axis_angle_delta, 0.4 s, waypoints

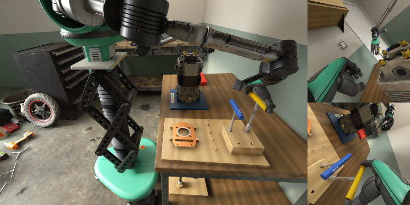R 635 -258 960, 46 6 -89, -14 99 0, 96, tips 23 -9 120, 22 117 119, 5 120 124, -15 130 111, -34 115 94. L 534 166 1041, 32 -49 -81, -42 69 -59, 16, tips 15 -31 124, 21 -62 125, 4 -62 125, -12 -63 122, -28 -65 109. Base. Camera 313 -736 1242, -11 85 -51, 99 9 -6

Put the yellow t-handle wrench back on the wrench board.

right position: 0.0 0.0 -3.0; thumb: -0.1 1.5 0.2; index: 0.0 0.0 0.1; middle: 0.1 -1.6 0.4; ring: 0.0 0.0 0.0; little: 0.0 0.1 -0.1
left position: 0.0 0.0 0.0; gripper: 1.6; thumb: 0.0 0.0 0.0; index: 0.0 0.0 0.0; middle: 0.0 0.0 0.0; ring: 0.0 0.0 0.0; little: 0.0 0.0 0.0
base: 0.0 0.0 0.0
